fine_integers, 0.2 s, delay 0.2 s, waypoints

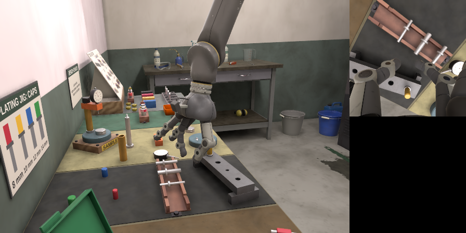R 589 -132 87, 19 10 -98, 58 -81 3, 32, tips 0 -28 176, 30 124 157, 0 27 178, -30 120 162. Camera 687 592 425, -7 -95 -30, -100 9 -4
58872,-13168,8724,-29359,-9422,-3354,3196,0,-2839,17572,3034,12443,15729,0,2687,17824,-3034,11952,16155

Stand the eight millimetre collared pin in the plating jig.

62449,-10330,7301,-30599,-7611,-339,3295,0,-2885,17585,3034,12434,15740,0,2719,17841,-3034,12371,15754
